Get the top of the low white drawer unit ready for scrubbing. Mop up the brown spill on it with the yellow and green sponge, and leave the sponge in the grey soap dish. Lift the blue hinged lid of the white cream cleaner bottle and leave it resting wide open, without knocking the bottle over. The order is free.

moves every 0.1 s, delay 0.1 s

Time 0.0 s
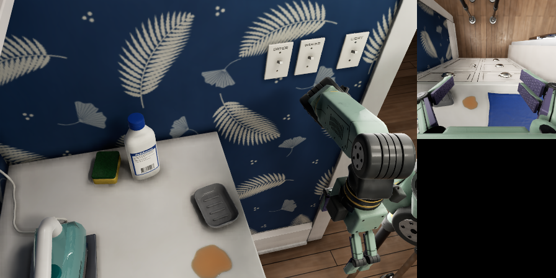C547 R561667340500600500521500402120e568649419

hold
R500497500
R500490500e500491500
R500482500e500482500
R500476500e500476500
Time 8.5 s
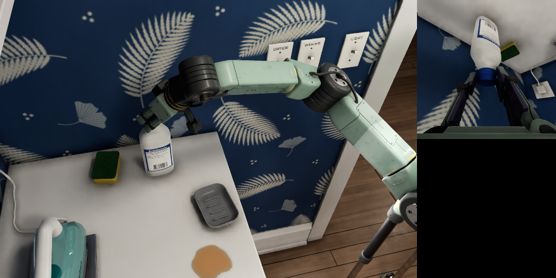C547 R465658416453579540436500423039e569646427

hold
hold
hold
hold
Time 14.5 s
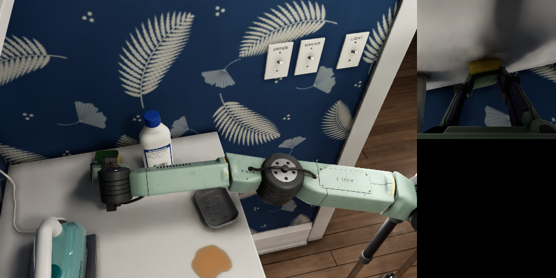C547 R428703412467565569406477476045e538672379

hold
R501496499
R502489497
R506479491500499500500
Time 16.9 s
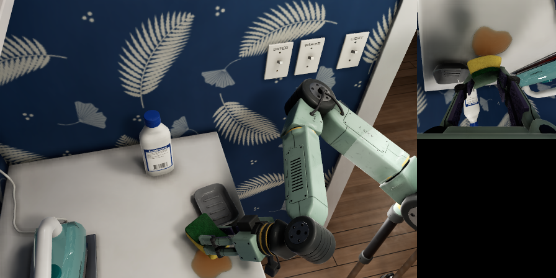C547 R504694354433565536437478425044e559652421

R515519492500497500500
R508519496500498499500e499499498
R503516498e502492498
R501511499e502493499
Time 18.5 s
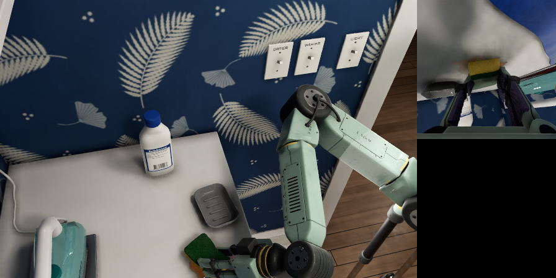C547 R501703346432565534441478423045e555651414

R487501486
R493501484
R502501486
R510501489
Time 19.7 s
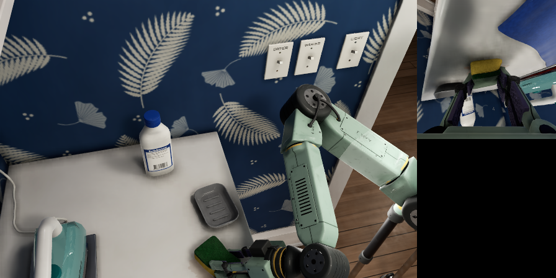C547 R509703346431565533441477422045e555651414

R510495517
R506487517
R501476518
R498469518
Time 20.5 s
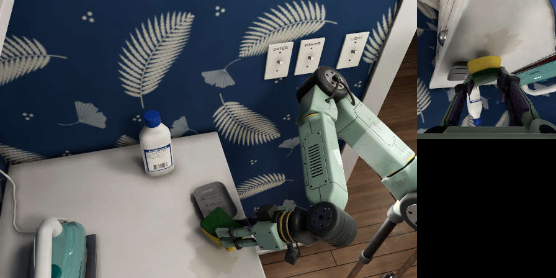C547 R511690358432566533441478422044e567648427

hold
hold
R499500505500503501500
R498500512500506501500
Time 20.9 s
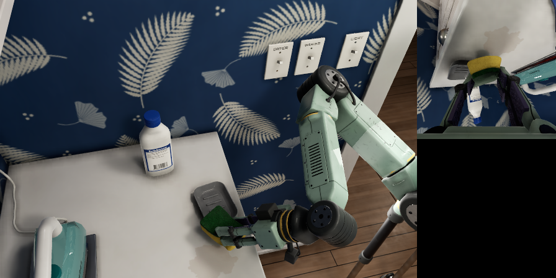C547 R511690358432565533441478423044e567647427

R495501523500510500500
R494502532501514500500
R493503537501517501500
R493504537501517501500
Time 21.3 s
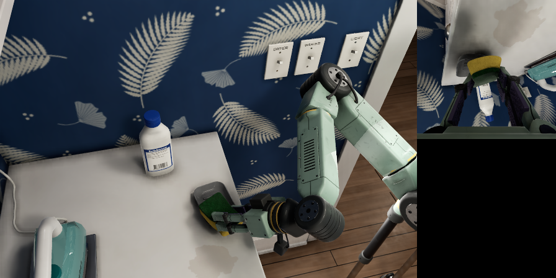C547 R509691369438565545429478433044e569647429

R494508529500513501500
R495511518500508500500
R496514511500504500500e498509503
R497515507500502500500e497510502
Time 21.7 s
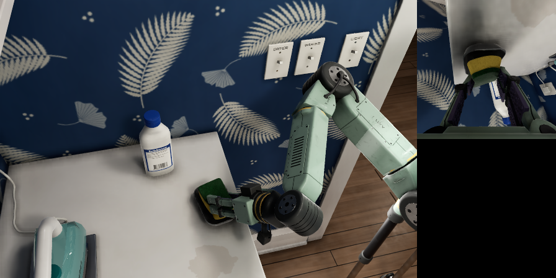C547 R507694380446564555419478446044e571647431

R498515504
R498512502
R499507501
hold
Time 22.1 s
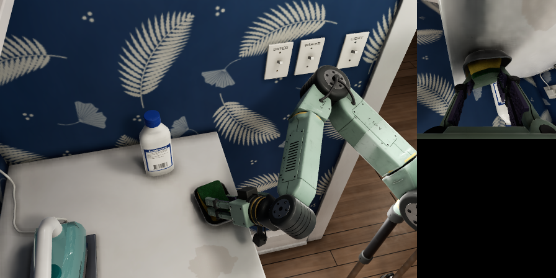C547 R506700382447564555418477447045e570651432

hold
hold
R500500500500500500522
hold
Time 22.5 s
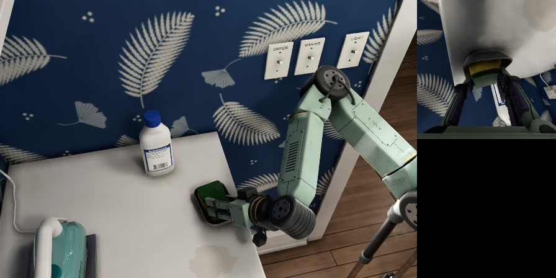C547 R506700382447564555418477447045e570651432

hold
hold
hold
hold
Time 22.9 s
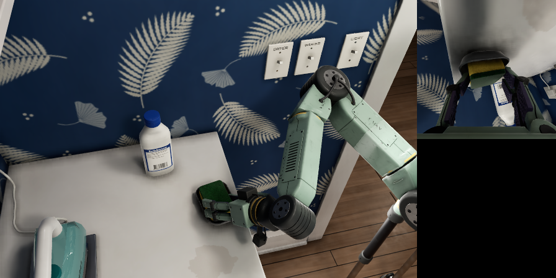C547 R506700382447564555418477447067e570651432

R500497499
R502491498
R503481497500499500497
R503470497500498499508
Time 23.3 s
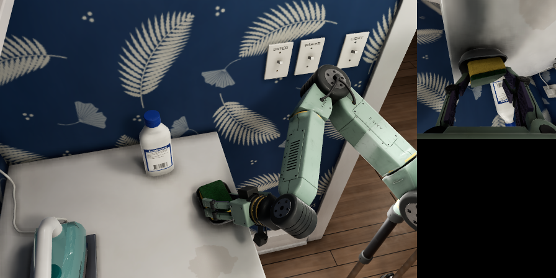C547 R506697381447564555418477447067e571650432

R495463504499494497490
R483461515497487495500e524498518
R474461526496482493500e528507525
R470462530496480492505e525511523
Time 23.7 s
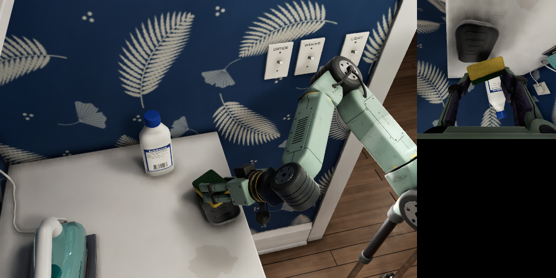C547 R502682384444569546425480437057e577646435

R468463531496479492500
R469464530496478493500
R470465531496477495500
R469464532496475496497
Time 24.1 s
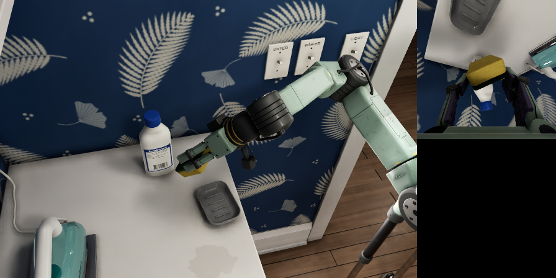C547 R489666397442578523445483418065e585650442

R470466532497474499500
R469466534496473501490
R472469532496473503505
R475472529497474504505
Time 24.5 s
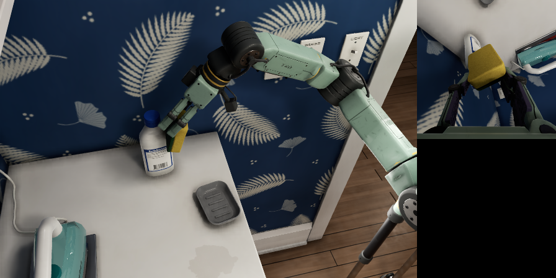C547 R477651411440580494480478405057e583654443

R480478523498479505500
R486485516498486504500
R492493508499493502500
hold
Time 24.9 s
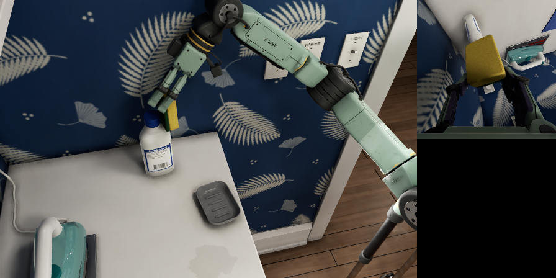C547 R469643420441576475507474404065e576654438

R499499500
hold
hold
R500500500500500500490
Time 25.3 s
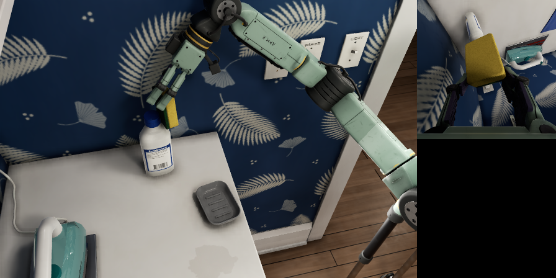C547 R469643421440576474508474404065e575653437

hold
hold
hold
hold
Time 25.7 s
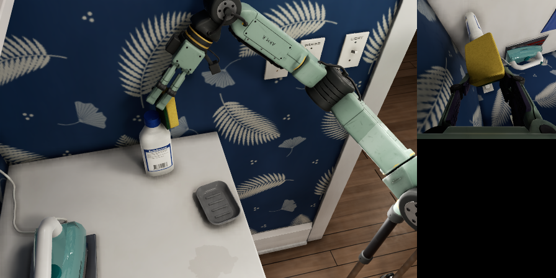C547 R469643421440576474508474404055e575653437

hold
R503500498500501500500
R507499494500503500500
R512499488500506500500
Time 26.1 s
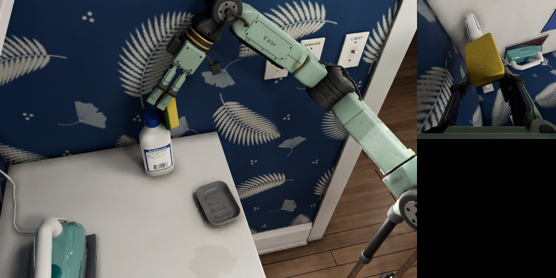C547 R470643420440576475507474404055e576654438

R516501479501510501500
R516507472501514501500
R510512469501516502500e509502507
R504516469501517502500
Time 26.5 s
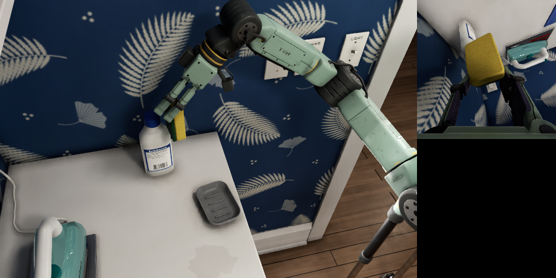C547 R476644411436575486491475404055e582654442

R501519468501518503500
R500519471501519503500
R498519475501519502500
R496521478501519502500
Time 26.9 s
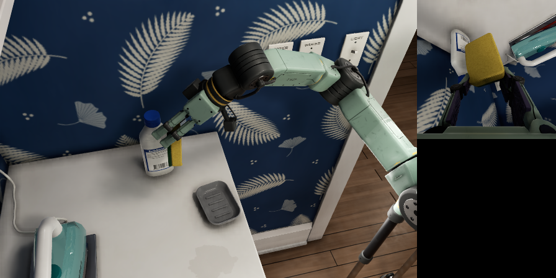C547 R476652398431572506466476409055e582652442

R494522482501518502500
R493523485502518503500
R492524489502518502500e479498482
R491525489502519502500e474504480
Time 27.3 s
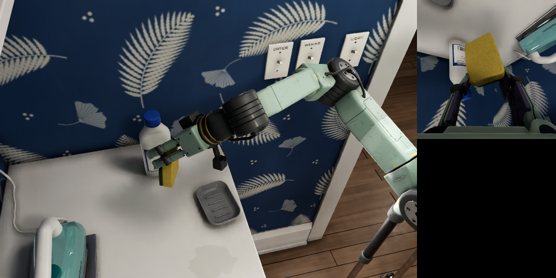C547 R473662391433569527444477421055e577648435

R490525489501519502500e473504477
R491526489502518503500e474503475
R492527490502518502500
R493528491502515502500
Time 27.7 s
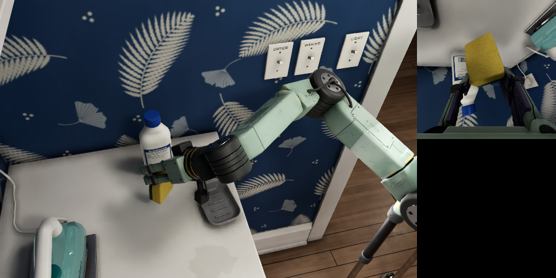C547 R469673386441566546425476438055e566649426

R495527494501509501500
R498525497500505501500
R499520499500502500500
R500513499
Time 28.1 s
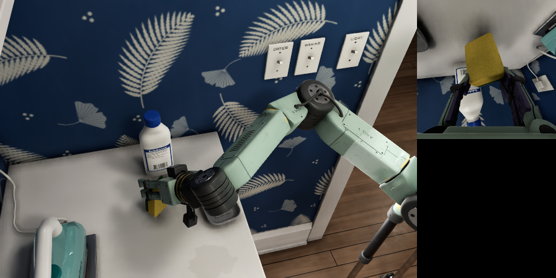C547 R467684384447565554418476448055e559652420

hold
hold
hold
hold
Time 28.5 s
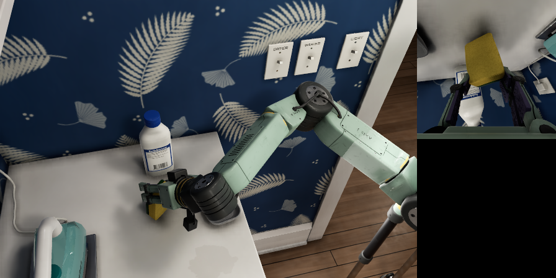C547 R467686384447565554418476448055e558653420

R500504500
R502508498
R506509493
R510507488
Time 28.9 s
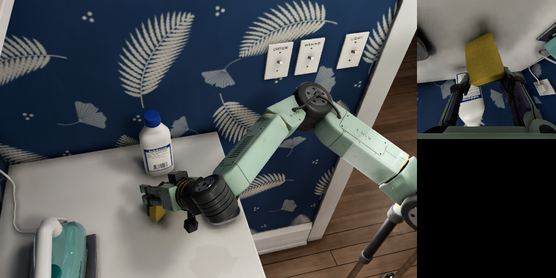C547 R468688383447565554418476448055e558654420

R513505484
R514504484
R514504483e495503495
R513505484
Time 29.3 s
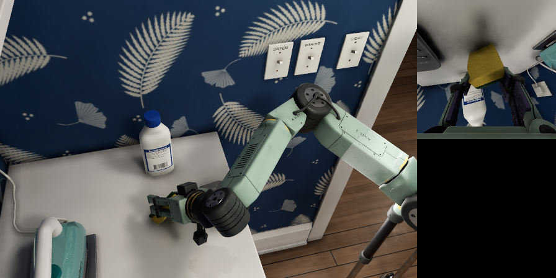C547 R473690377446565554418476448055e557654419

R513507483
R512509484
R511511484
R510513486e496498493
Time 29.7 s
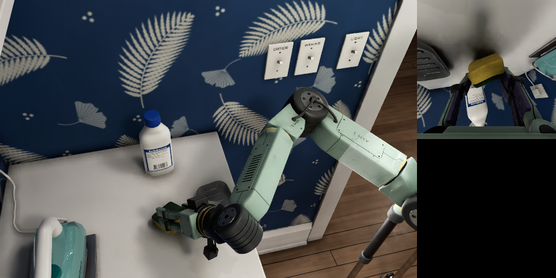C547 R479693370446565554418476448055e555655416

R508514488e498492492
R507515489e498495493
R505514492
R503511494
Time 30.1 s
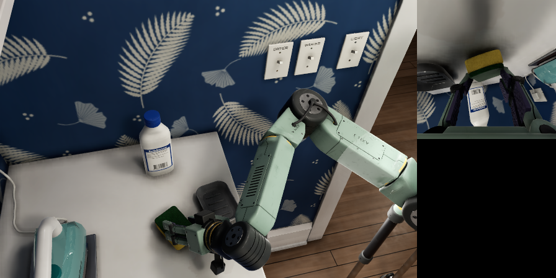C547 R482700365446565554418476448055e554654413

R502505497
R501502499
hold
R500501500500500500492
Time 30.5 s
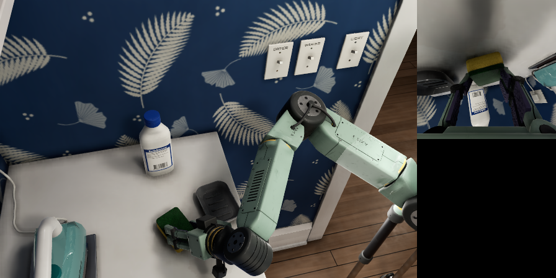C547 R483701364446565554418476448055e553655413

R500501500
hold
hold
hold
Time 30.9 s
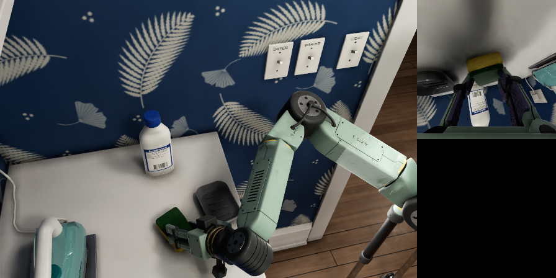C547 R483701364446565554418476448048e553655413

hold
R500495500500500499497
R500488500
R501479501
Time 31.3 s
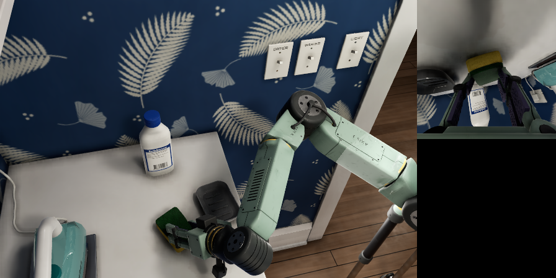C547 R483700364447565554418476448046e553654412

R504472504500501500497
R513473511499503500500
R523478519498505500500
R531488526498506499500e518495523
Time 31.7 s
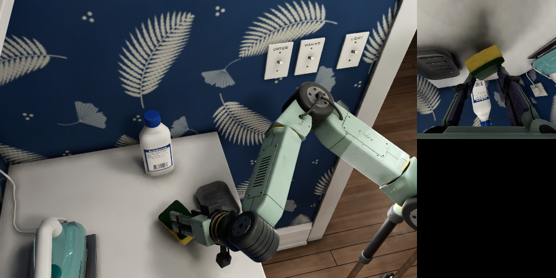C547 R487690367448566555417476450043e556649414

R535495529499507499500e520499526
R535500529499507499500
R533502527499507499500e524493523
R524506520499505499500e521487514
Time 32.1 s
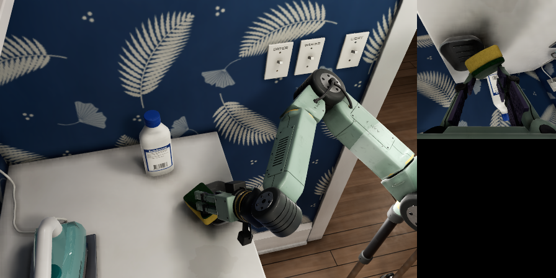C547 R501687378454567558412475459043e565648424

R516512513499504499500e514491509
R508517507
R504519503
R502517501500500499503
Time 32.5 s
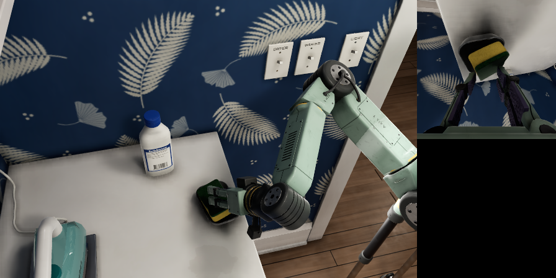C547 R507693383457568559411475463043e571645429

R501513500
R500508500
hold
hold
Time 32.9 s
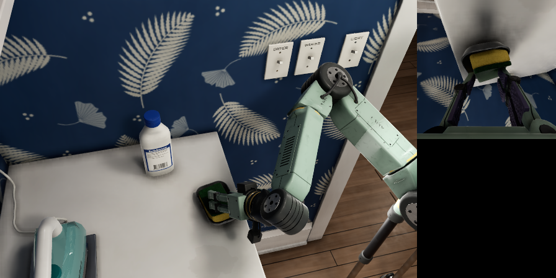C547 R508697383457568559410476463046e570647430

R500500500500500500500
hold
hold
hold
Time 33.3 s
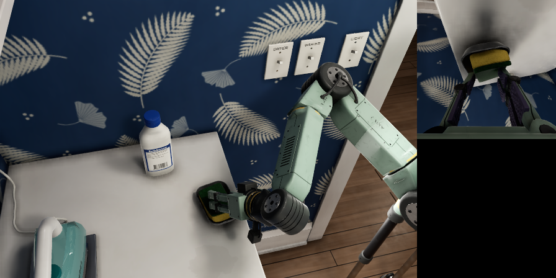C547 R508697383457568559410475463046e570647430

hold
R501495499
R502487497500500500519
R502475496500498499500
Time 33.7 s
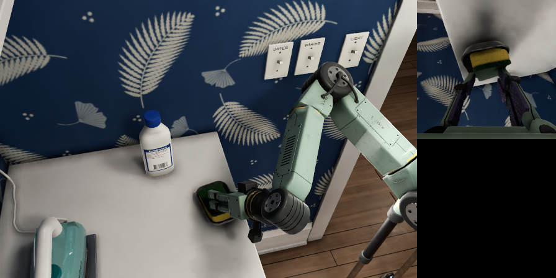C547 R508695383457568559410476463046e570647430

R499466497499495499500
R488464508497487497500
R476464519496479494500
R468465527495474493500e527515529
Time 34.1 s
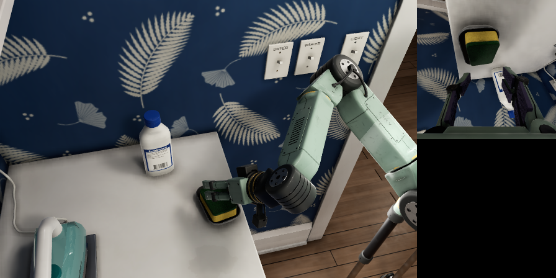C547 R505682384452572551415478452065e575642431

R466466528494472494500
R466467529494472495500
R466467530495472496500
R466467531496471497500
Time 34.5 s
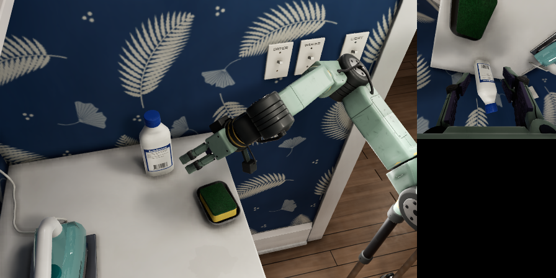C547 R491667396445580523439479424065e584649441

R468468530497471499500
R469468532498471502500
R471470532499472504500
R473471532499473506500
